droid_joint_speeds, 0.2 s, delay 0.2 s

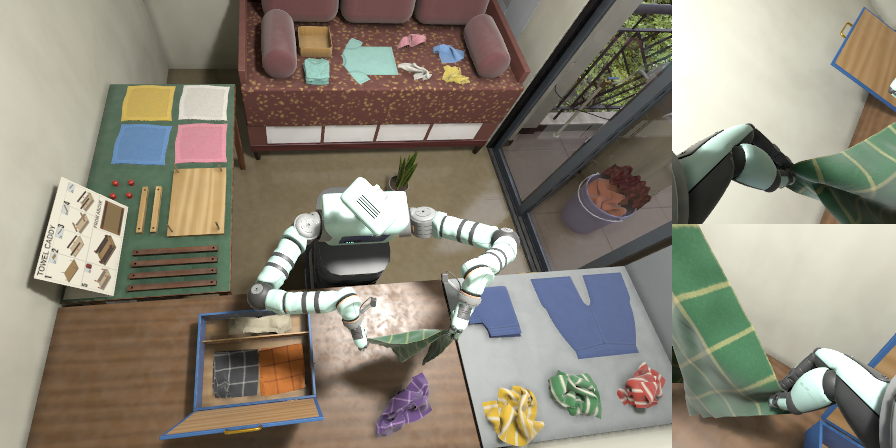R joints 98 58 -52 117 99 -99 118, 525 -50 296, 4 36 -93, 100 -2 3, 0, tips 12 32 105, 17 39 104, 3 39 106. L joints 130 78 -71 99 117 -83 57, 549 170 485, 31 -6 -95, -87 39 -31, 0, tips 8 -33 105, 16 -40 105, 3 -40 106. Torso joints 164. Base. Camera 714 -291 1580, -44 13 -89, 10 99 9

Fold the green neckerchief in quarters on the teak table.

[0.29, -0.03, -0.14, -0.26, 0.30, -0.35, -0.28, 1.00, 0.000, 0.000, 0.000, 0.000, 0.000, 0.000, 0.000, 0.000, 0.000, -0.01, -0.01, -0.16, 0.03, 0.03, -0.20, 0.27, 1.00, 0.000, 0.000, 0.000, 0.000, 0.000, 0.000, 0.000, 0.000, 0.000, 0.000, 0.000, 0.000, 0.00]
